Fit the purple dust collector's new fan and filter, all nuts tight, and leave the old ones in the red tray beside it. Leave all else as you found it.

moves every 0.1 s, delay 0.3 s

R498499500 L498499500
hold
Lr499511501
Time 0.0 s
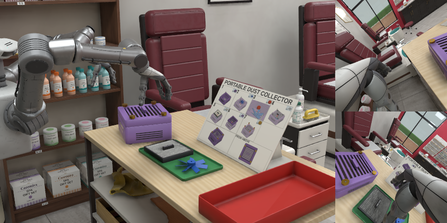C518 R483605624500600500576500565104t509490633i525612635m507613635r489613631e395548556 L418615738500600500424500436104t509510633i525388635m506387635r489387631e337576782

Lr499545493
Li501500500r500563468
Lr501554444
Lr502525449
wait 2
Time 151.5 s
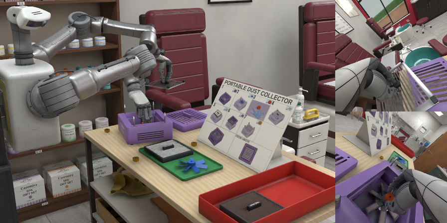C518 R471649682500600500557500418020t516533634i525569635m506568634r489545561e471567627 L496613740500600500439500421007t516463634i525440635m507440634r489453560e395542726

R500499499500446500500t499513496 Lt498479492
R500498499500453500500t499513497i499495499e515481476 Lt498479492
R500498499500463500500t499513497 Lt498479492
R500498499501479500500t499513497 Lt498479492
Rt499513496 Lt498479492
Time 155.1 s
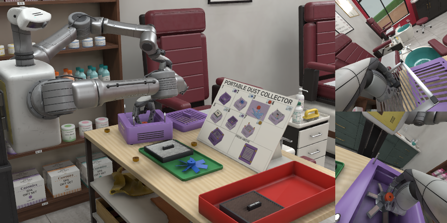C518 R472649682500600501402500482021t516532634i526569635m506569635r489543570e490585607 L496613740500600500439500421007t516463634i525440635m507440634r489453560e394543726

R499499498499443498500t501513496r500500497 Lt496479493
R499499498500443498500t501514496r500501497 Lt496479493
R499499498500443499500t501514496r500501497 Lt496479492
R500499498499443499500t501514496r500501497 Lt496479492
R500499498499444498500t501514496r500501498 Lt496479492
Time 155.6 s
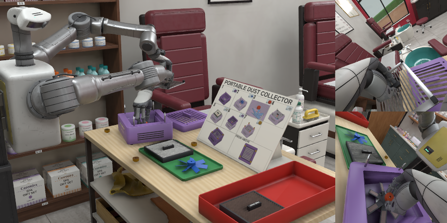C518 R471649682499600501467501406020t516533634i526568635m506569635r489543565e473580626 L496613740500600500439500421007t516463634i525440635m506441634r489453560e395543726

R500498498500444499500t501514496e502467493 Lt496479492
R500498498500444500500t501514496r500502499 Lt496480492
R500499498500444499500t501514496 Lt496480492
R500499498500444499500t501514496 Lt496480493
R500498498500446500500t501514496 Lt496479493
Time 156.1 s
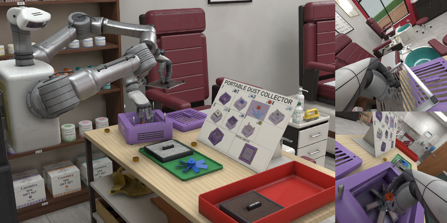C518 R471649682500600500565500424020t516532634i526567635m506569635r489545561e471564626 L496613740500600500439500421007t516463634i525440635m506440634r489453560e395543726

R501499498500452500500t501514496 Lt496479493
R501499499500464500500t501510498i499496499m500497499 Lt496479493
R500498499501488500500t500503500i500499500m500499500 Lt496479492
R501499499501513500500t500500499i500501500m500501500 Lt496479492
R501499499500535501500t500500499 Lt496479492
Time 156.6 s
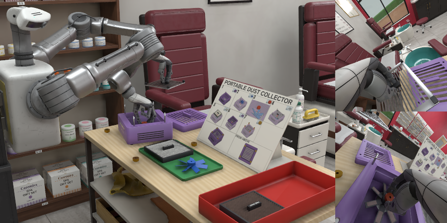C518 R471649682500600500599500514020t516532634i526567635m506568635r489547560e478550615 L496613740500600500439500421007t516463634i525440635m506441634r489453560e395543726

R500499499500550501500i500501500m500501500 Lt496479492
R499499499500557500500t500501500i500502500m500502500 Lt496480492
R499500499500558500500t500498500i500504500m500504500 Lt495480493
R499500499500557500500t500497500 Lt495480493
R499500498500557500500i500503500 Lt495479493
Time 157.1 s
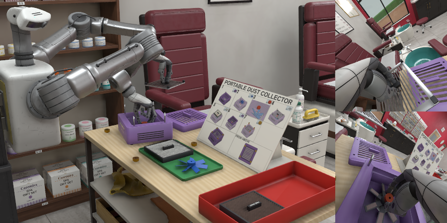C518 R472648682500600500599500484023t515529634i526568635m506569635r489547560e476553619 L496613740500600500439500421007t516463634i525440635m506441634r489453560e395543726

R499500498500558500500t500499500i500502500m500501500r500498505 Lt495479493
R499500498500558500500i500502500m500501500r500497507 Lt495479493m500509496
R500500498500557500500r500497507 Lt495479492
R500500498501557501500r500499506 Lt495479492
R500500498501557501500r500500504 Lt495479492
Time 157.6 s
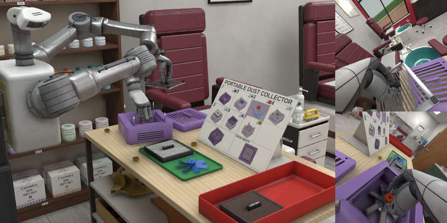C518 R471648682500600500535500406030t515527634i526573635m506573635r489546561e471570628 L496613740500600500439500421007t516463634i525440635m506441634r489453560e395543726

R500499497500557501500 Lt495480492
R500499497500558501500e529513472 Lt495480492
R500499498501558501500t500501500i499499500m500499500r500500501 Lt495480492
R500499498501558501500t501504500i499496500m500496500 Lt495480493i498509497
R500499498501556501500 Lt495480493
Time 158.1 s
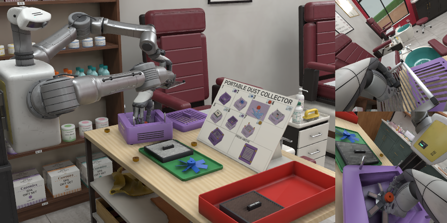C518 R471648683501600500437501422031t515527634i526574635m506574635r489544571e477583623 L496613740500600500439500421007t516463634i525440635m508440635r489453560e395543726

R500498498501549502500i500496500m500496500 Lt495480493
R499497498502537502500t500503500i500501500m500496500 Lt495480493
R499498498501514502500m500496500 Lt495480493
R499499499501489502500t500500501m500496500 Lt495480493
R499500500500466501500t500503499i500497499m500499499r500500499 Lt495480493
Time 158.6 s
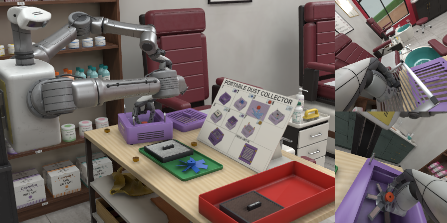C518 R472649682502600499401502511024t515531634i525571635m506570635r489544571e495584600 L496613740500600500439500421007t516463634i525440635m508440634r489453560e394543727

R499499499500451500500t500508498i500494499m500498499r500500497 Lt495480493
R499499498500445499500t501511497i499493499m500497498 Lt495480493
R499498498499444499500t501511497m500495498r500500497 Lt495480493
R499498498499443499500t500511497i499493499r500500497 Lt495480493
R499498498499443499500t500511497i499493498r500500497 Lt495480493
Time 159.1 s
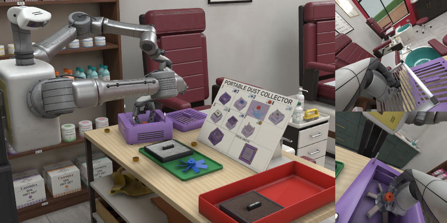C518 R471649682500600501402500481021t516532634i526571635m506568635r489544570e490585608 L496613740500600500439500421007t516463634i525440635m508440634r489453560e395543727

R500498498499443498500t501512497i499492498m500494498r500500497 Lt495480493m498510495
R500498498500443498500t501512497r500501497 Lt495480493
R500498498500443498500t501512496r500501497 Lt495480493
R501499498500444498500t500512496r500501497 Lt495480493
R501499498500444498500t500512496r500501497 Lt495480493
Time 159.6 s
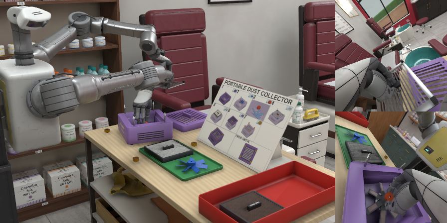C518 R471649682499600501467500406019t516533634i525570635m506567634r489544565e473580626 L496613740500600500439500421007t516463634i525440635m507440634r489453560e395542726

R501498499500444499500t500513496m500495498 Lt495480493
R501498499500443499500t500513496r500501499 Lt495480493
R501498499500444500500t500513496r500501499e508469485 Lt495480493
R501498499500444500500t500513497 Lt495480493
R500498500500446500500t500513497m501496499 Lt495480493
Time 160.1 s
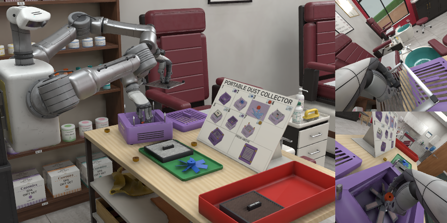C518 R471649682500600500565500424019t516533634i525569635m506567634r489545561e472564626 L496613740500600500439500421007t516463634i525440635m506441634r489453560e395543726

R500498500501452500500t500514497 Lt495480493
R500498499501462500500t500514496i499494498 Lt495480493
R500499499501479500500t500514496 Lt495480493
R499499500t500514496 Lt495480493
Rt500514496 Lt494480493
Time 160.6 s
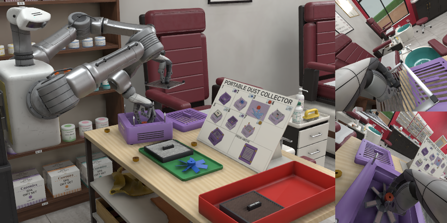C518 R471649682500600500599500514020t515532634i525568635m507566635r489546560e478550615 L496613740500600500439500421007t516463634i525440635m506441634r489453560e395543726

Rt500514496 Lt494480493
R500499499500500500500t500513496 Lt494480493
Rt500513496 Lt494480493
Rt500513496 Lt494480493
Rt500513496 Lt494480493
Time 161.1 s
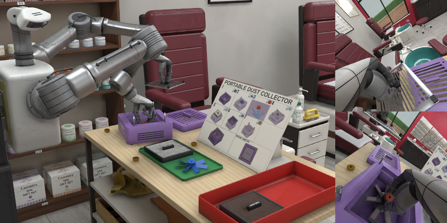C518 R471649682501600500595499532019t516532634i525569635m507566635r489546560e481548611 L496613740500600500439500421007t516463634i525440635m506441634r489453560e395543726

R500499499500500500500t500513496 Lt494480493
Rt500513496 Lt494480493
Rt500513496 Lt494480493
Rt500513496 Lt494480493
Rt500512497i500495499 Lt494480493
R500499499501507501500t500505499i500498499m500498499 Lt494480493
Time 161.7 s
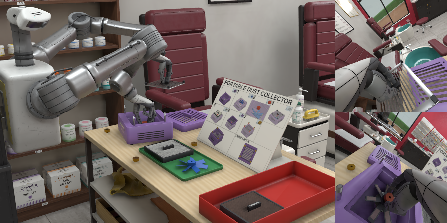C518 R471649682501600499594499533020t516532634i525569635m507566635r489546560e481548611 L496613740500600500439500421007t516463634i525440635m506441634r489453560e395543726

R499499500501515501500t500499500i499500500m500501500 Lt494480493
R499499500501530500500i499501500 Lt494480493
R499499500500546500500i500501500m500501500 Lt494480493
R499499500500555500500t500500499i500502500m500501500 Lt494480493
R499499500500557500500t500500499i500503500m500502500 Lt494480493
R499500498500557500500t500497500i500503500m500503500 Lt494480493
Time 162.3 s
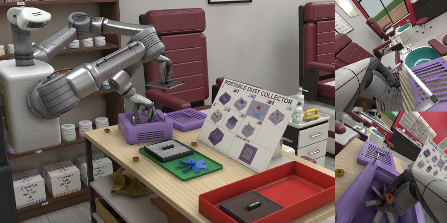C518 R471648682500600500600500502023t515529634i525569635m507568635r489546560e478550615 L496613740500600500439500421007t516463634i525440635m506441634r489453560e395543726

R499500498500557500500m500502499 Lt494480493
R499500498500557500500t500499500 Lt494480493
R499500498500557501500i500501500m500503500r500498504 Lt494480493
R499500498500557501500i500501500r500497507 Lt494480493
R499500498500557500500 Lt494480493
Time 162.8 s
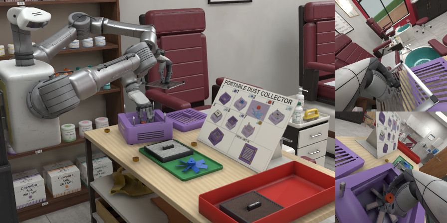C518 R472648683501600500552500415029t515527634i525573635m507572635r489546560e471564626 L496613740500600500439500421007t516463634i525440635m506441634r489453560e395543726

R499500497500557500500t500499500i500501500r500499506 Lt494480493
R499500497501557501500t500499501r500500504 Lt494480493
R500499497501558501500r500500504 Lt494480492i499509496
R500499497501558501500t500499500 Lt494480492
R500499497501558501500t500503500i500497500m500496500e538508458 Lt494480493
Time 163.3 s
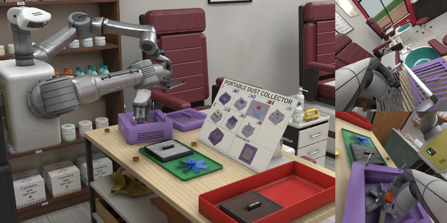C518 R471648683501600500453500412031t515527633i525574635m507574635r489543568e473581626 L496613740500600500439500421007t516463634i525440635m506441634r489453560e395543726

R499499498501557502500t501505500i500494500 Lt494480493
R499498498501552502500t501504500i500496500m500496500 Lt494480493m500510494
R499498498501544502500t501504500i500496500m500496500 Lt494480493
Rt500499500i500501500m500496500 Lt494480493i498508497
R499498498501499502500t500503500i500499500m500499500 Lt494479493m499509495
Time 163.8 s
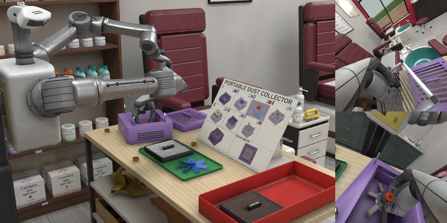C518 R471649682502600500400502496025t515530634i525570635m507571635r489543571e491585607 L496613740500600500439500421007t516463634i525440635m506441634r489453560e395542727

R500499499500474501500t501508498i500497499m499497498r500501498 Lt494479493
R500500499500456500500t501514496i499494498m499494497r500500497 Lt494480493
R499499499500446500500t501512496i499494498r500500497 Lt494480493
R498499499500443499500t500512497i499493498m500492497r500500497 Lt494480493
R498499499499443499500t500511497r500500497 Lt494480493
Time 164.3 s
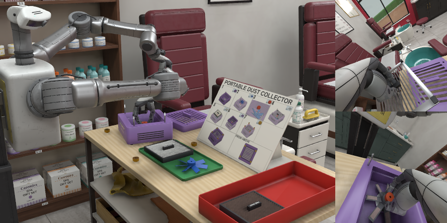C518 R472649682500600500400500499021t516532634i526570635m507570635r489544570e495586600 L496613740500600500439500421007t516463634i525440635m507441634r489453560e395542727

R498498498499443499500t500511497r500500497 Lt494480493
R498498498499443498500t500512497m500493498r500500497 Lt494480493
R499498498499443498500t500512497m500494498r500501497 Lt494480493
R499498498499443498500t500512497r500501497 Lt494480493
R499498498500443499500t500512497r500501497 Lt494480493
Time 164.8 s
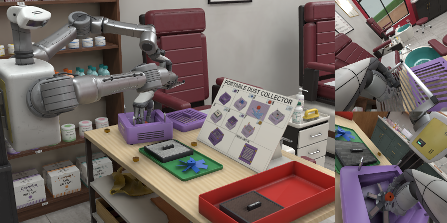C518 R471649682499600501450500414020t516532634i525569635m506569635r489544565e477583623 L496613740500600500439500421007t516463634i525440635m507441634r489453560e395542727

R500499498500443499500t500513497r500501498 Lt494480493
R500499498500443499500t500512497 Lt494480493
R500498498500444499500t500513497r500502499e503467491 Lt494480493
R500498499500444499500t500513496 Lt494480493
R500498499500444499500t500513496 Lt494480493
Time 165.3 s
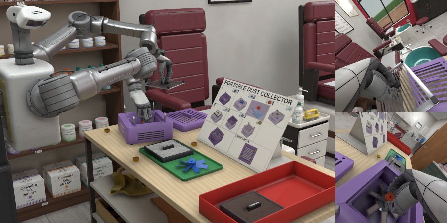C518 R471649682500600501550501414020t516532634i525568635m507568635r489545561e471569627 L496613740500600500439500421007t516463634i525440635m507441634r489453560e395542726

R501499499500444500500t500513496 Lt494480493
R500499498500450500500t500513496 Lt494480493
R500498498500458500500t500514496 Lt494480493i499508497
R500498499500473500500t500514496 Lt494480493
R500499499501489500500t499514496 Lt494480493
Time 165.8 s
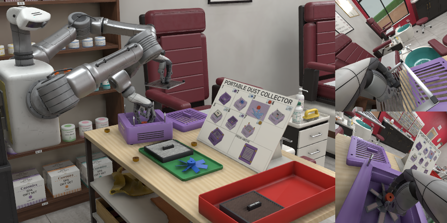C518 R471649682500600500600500500020t515531634i525567634m507568635r489547560e476553618 L496613740500600500439500421007t516463634i525440635m507441634r489453560e395543726

Rt499513496 Lt494480493
Rt499513496m500495498 Lt494480493
R500499499500501500500t499512497i499496499 Lt494480493
R500499499500506500500t500506499i500498500m500498500 Lt494480493
R501499499500514500500t500500501i500501500m500501500 Lt494480493
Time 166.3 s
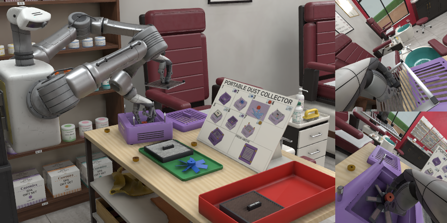C518 R471649682500600500595500532020t515532634i525568635m507568635r489547560e481548611 L496613740500600500439500421007t516463634i525440635m507441634r489453560e395543726

R501499499500529500500t500499500 Lt494480493
R500499499500545500500 Lt494480493
R499500499500554500500t500500499i500502500m500501500 Lt494480493
R499500499500557500500t500499499i500502500m500502500 Lt494480493
R499500499500557500500t500498499i500503500m500503500 Lt494480493
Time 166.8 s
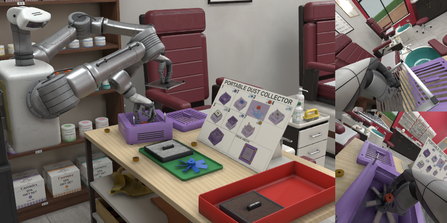C518 R472648682500600500600500502024t515529634i525569635m507569635r489547560e479550615 L496613740500600500439500421007t516463634i525440635m507441634r489453560e395543726

R499500498500557500500 Lt494480493
R499500498500557500500t500499500m500503500r500499502 Lt494480493
R499500498500557500500i500501500r500499503 Lt494480493
R499500498500557501500t500500501i500502501r500498506 Lt494480493
R499500498500557501500r500498507 Lt494480493
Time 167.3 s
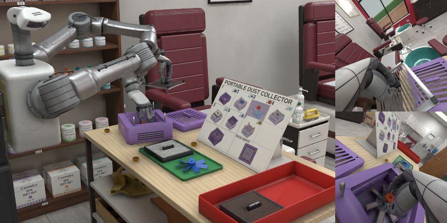C518 R472648682501600501552500414029t515527633i525572635m507572635r489547560e471565626 L496613740500600500439500421007t516463634i525440635m507441634r489453560e395543726

R500500497500557500500m500501500r500498507 Lt494480493
R500500497501557500500m500500501r500499505 Lt494480493
R500500497501557501500t501504500i500496500m500496500 Lt494480493
R500499497501556501500t501505500i500495500e533511466 Lt494480493
R500499497501551501500i500494500m500494500 Lt494480493
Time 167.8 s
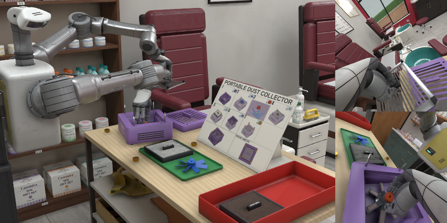C518 R471648683501600500452500412031t515527634i525574636m507574635r489544569e473581626 L496613740500600500439500421007t516463634i525440635m507441634r489453560e395543726

R500498498501544502500t501504500i500495500m500495500 Lt494480493
Rt500500499i500499500m501500500 Lt494480493
R499499499501499501500t500506499i500497499m500498499r500500499 Lt494480493
R499500499501474501500t501511497i499495498m500495497r500500497 Lt494480493
R499499499500455500500t501512497i499494498m499494497 Lt494480493
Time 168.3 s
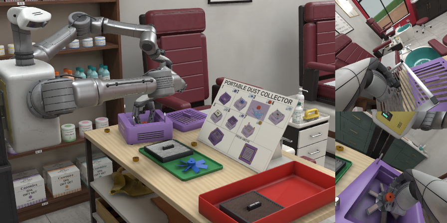C518 R472648682501600499402501482022t515531634i526569636m507570636r489544571e489585609 L496613740500600500439500421007t516463634i525440635m507441634r489453560e394543726

R498499499500446500500t501512497i499493498m499493497r500500497 Lt494480493
R498498499500444499500t501512497r500500497 Lt494480493
R498498498499443499500t501512497m500494498r500500497 Lt494480493
R499498498499443499500t501512497r500500497 Lt494480493
R499498498499443499500t501512497r500501497 Lt494480493
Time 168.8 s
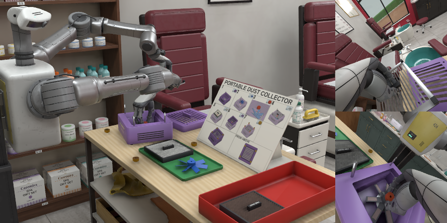C518 R472649682499600501432500426020t516533634i526569635m506569635r489544567e480584620 L496613740500600500439500421007t516463634i525440635m507441634r489453560e395543726

R499498498500443498500t501512497r500501497 Lt494480493
R500498498500442499500t501512496r500501497 Lt494480493
R500498498500442499500t501512496r500501498 Lt494480493
R499498498500443499500t501512496r500501498 Lt494480493
R500498498500444499500t501512497r500501499e507468486 Lt494480493m499509496
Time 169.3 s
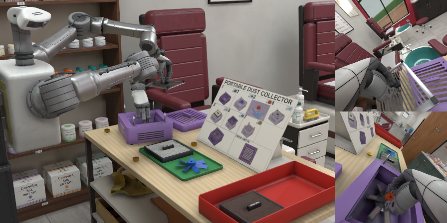C518 R471649682500600501530501405020t516533634i526568635m507569635r489545563e471573628 L496613740500600500439500421007t516463634i525440635m507441634r489453560e395543726

R500498498500444499500t501512497 Lt494480493
R500498498500445499500t501513497i499495498r500501500 Lt494480492
R500498498500450500500t501513497 Lt494480493m499510495
R500499498500458500500t501513497 Lt494480493
R500497499500473500500t501513496 Lt494480493
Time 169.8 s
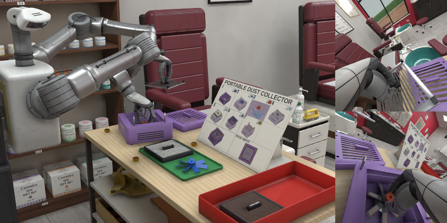C518 R471649682501600500598500480020t516532634i526567635m507569635r489546560e474555621 L496613740500600500439500421007t516463634i525440635m507440634r489453560e395543726

R500495499500489500500t501513496 Lt494480493
R501495499t501513496 Lt494480493
R501496499501501501500t500510497i499496499m500496498 Lt494480493
Rt500509498i499497500 Lt494480493
Rt500511497i499496499 Lt494480493
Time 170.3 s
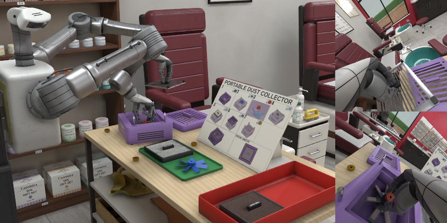C518 R471648682501600499595499533020t516532634i526567635m507569635r489547560e481548611 L496613740500600500439500421007t516463634i525440635m507440634r489453560e395543726

Rt501513497m500495498 Lt494480493
Rt501514496i499495498 Lt494480493
R500498499t501514496 Lt494480493
R500495499t501513496 Lt494480493
R500490498t501513497 Lt494480493
